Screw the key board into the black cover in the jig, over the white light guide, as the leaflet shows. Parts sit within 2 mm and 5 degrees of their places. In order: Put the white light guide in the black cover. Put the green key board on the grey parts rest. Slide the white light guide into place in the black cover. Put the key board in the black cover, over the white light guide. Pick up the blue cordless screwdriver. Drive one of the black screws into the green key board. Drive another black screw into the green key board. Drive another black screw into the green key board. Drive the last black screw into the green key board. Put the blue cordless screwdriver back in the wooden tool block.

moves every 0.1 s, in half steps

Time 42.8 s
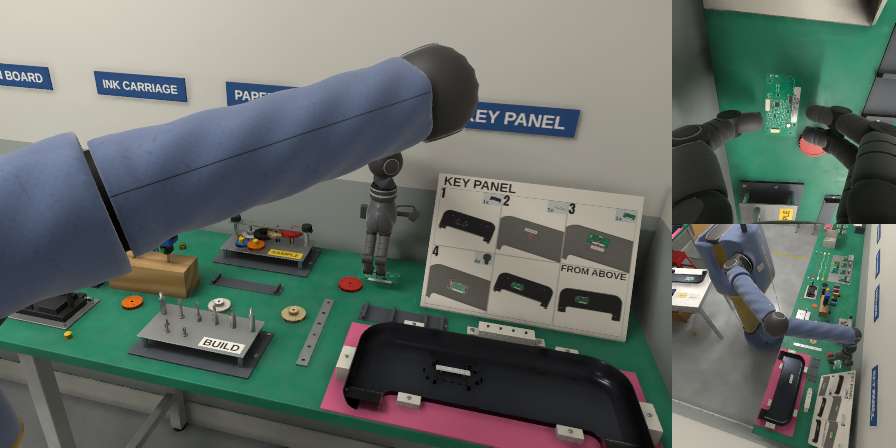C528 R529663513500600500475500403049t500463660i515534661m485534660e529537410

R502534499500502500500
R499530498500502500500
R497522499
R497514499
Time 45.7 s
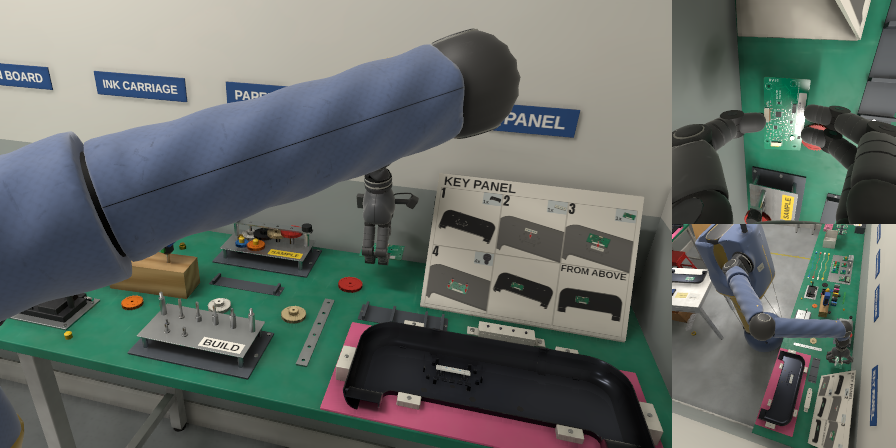C528 R530650510513597520476523406043t500467659i515532660m485533660e537530392

R506458444540500470500
R512472425536500471500
R516482402529500474500
R521488387517500478500e539546365
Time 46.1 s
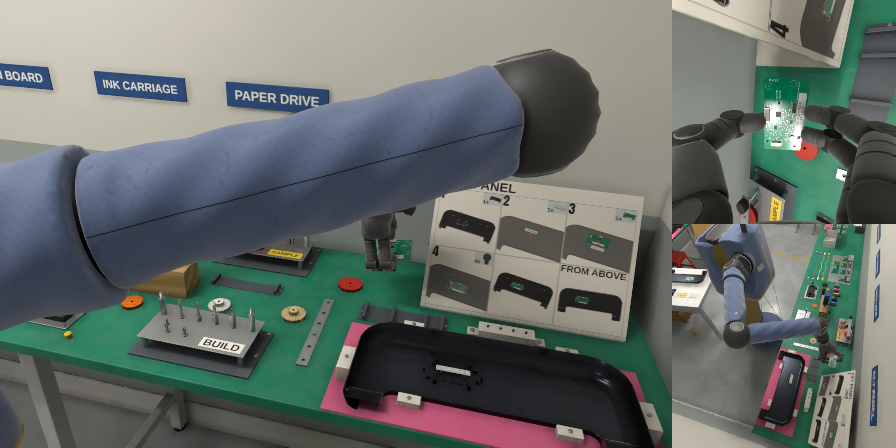C528 R534643496532584543483550415043t500467659i515532660m485533660e547533365

R523494382503502486500e529550380
R528498378493502492500e520542385
R529498380490502495500e513532392
R528498378489504498500e507528395
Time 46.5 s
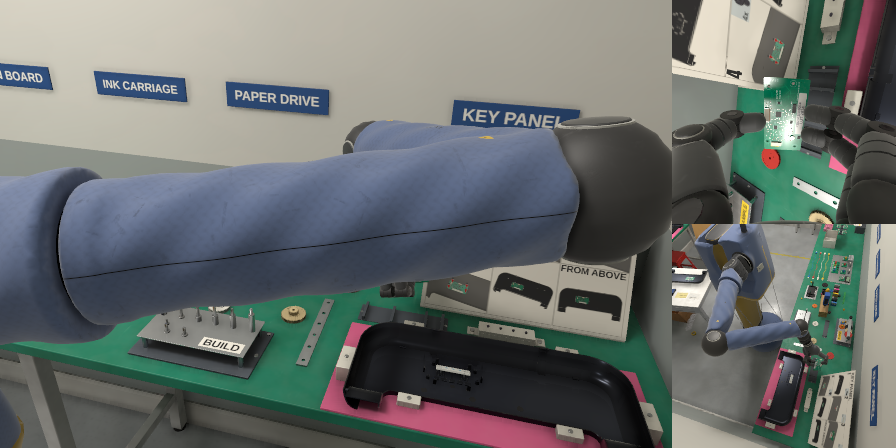C528 R540642471539582543486551415043t500467659i515533660m485533660e551541340

R528498378487504499500e502528394
R527498385479502508500
R526498400469502520500
R524506418463502531500
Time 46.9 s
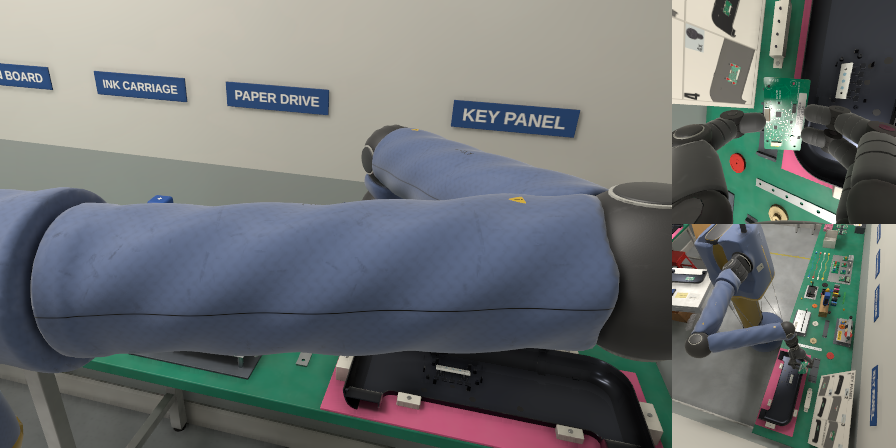C528 R545643447534589531483539409043t500467659i515533660m485533660e551547321

R522514429460502536500
R519524437463502538500
R517538444467502538500
R513554455473500532500
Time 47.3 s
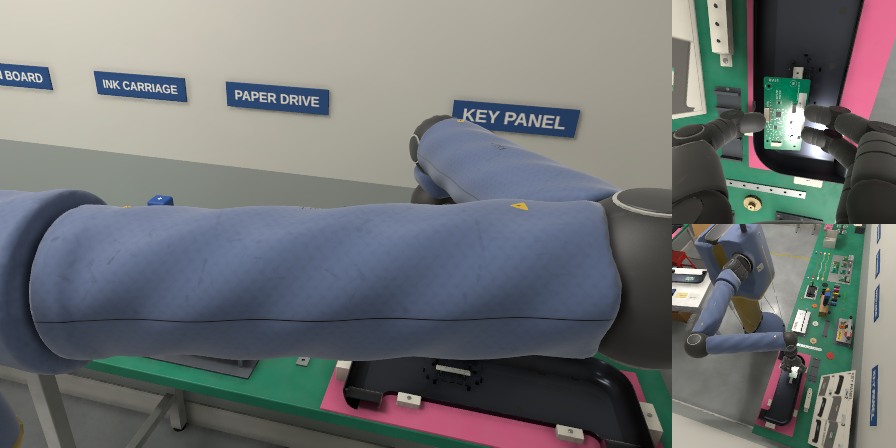C528 R549649433510599508476510403043t500467659i515533660m485533660e551547321

R508560469484500521500e502500521
R502550484493500509500e501500515
R500532494497500503500e501506515
R497516499
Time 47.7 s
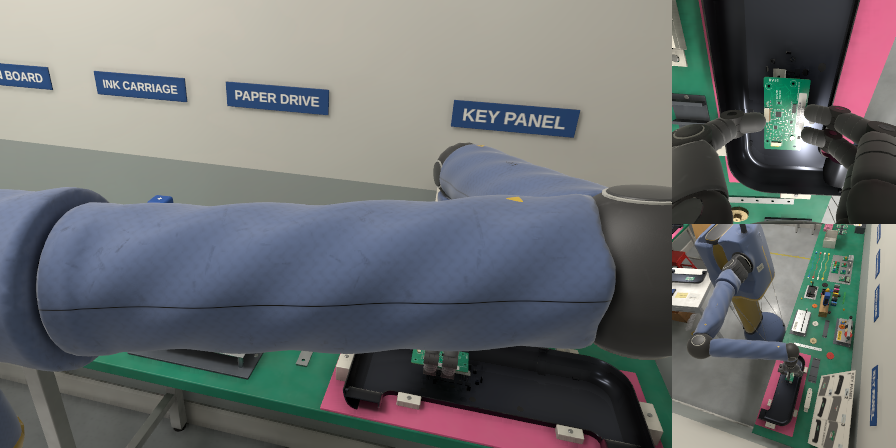C528 R551660428500600500476500403043t500467659i515532660m485533660e552547324

R497508499
R497502499
hold
hold
hold
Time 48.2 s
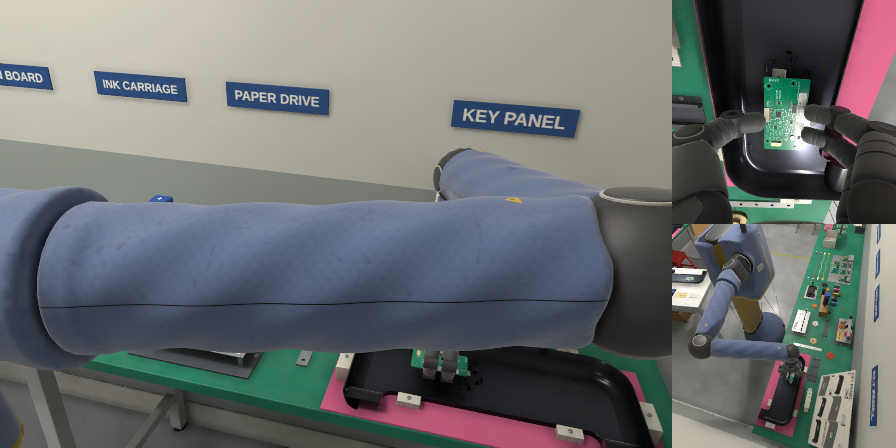C528 R551662429500600500476500403043t500467659i515532660m485533660e552548324

hold
hold
R496496500
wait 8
R500496500
R502498499
